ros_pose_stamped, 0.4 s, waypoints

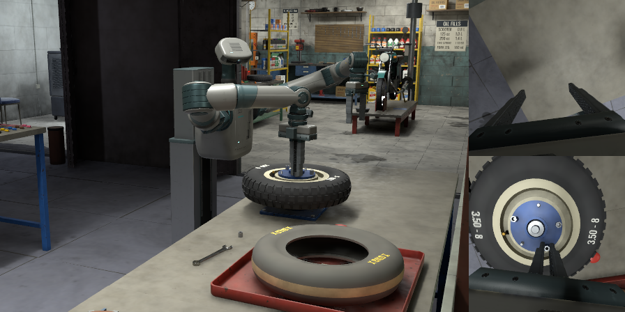R 502 -415 913, 1 0 -100, 95 -32 1, 12. L 554 258 1015, 0 -1 -100, -24 -97 1, 114. Base. Camera 1075 -2226 1354, -40 89 -20, 91 41 0
right_pose: {position: {x: 0.5016, y: -0.4147, z: 0.9127}, orientation: {x: 0.812, y: 0.583, z: 0.003, w: 0.001}}
right_gripper: {position: 0.0122}
left_pose: {position: {x: 0.5537, y: 0.2584, z: 1.0146}, orientation: {x: 0.992, y: -0.123, z: -0.001, w: 0.004}}
left_gripper: {position: 0.1138}
base: {forward: 0.0000, left: 0.0000, turn_left: 0.000}

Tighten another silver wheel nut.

right_pose: {position: {x: 0.5016, y: -0.4151, z: 0.9126}, orientation: {x: 0.718, y: 0.697, z: 0.003, w: 0.000}}
right_gripper: {position: 0.0270}
left_pose: {position: {x: 0.5537, y: 0.2582, z: 1.0146}, orientation: {x: 0.992, y: -0.123, z: -0.001, w: 0.003}}
base: {forward: -0.0001, left: -0.0001, turn_left: 0.000}
